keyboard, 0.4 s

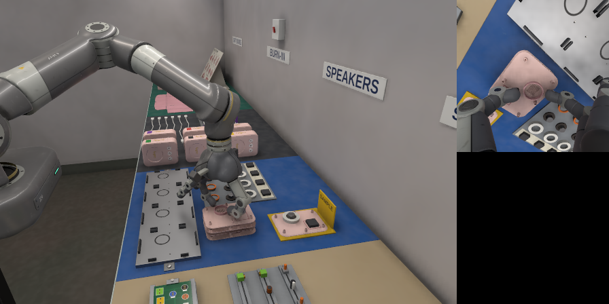R -28 463 664, 0 100 0, -77 0 64, 44, tips 0 -35 158, 30 124 157, 0 32 160, -30 124 157. Base. Camera 1307, -1 41 91, 100 2 0

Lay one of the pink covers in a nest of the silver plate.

> f7 x4 thumb 0 5 -1 middle 0 -4 1
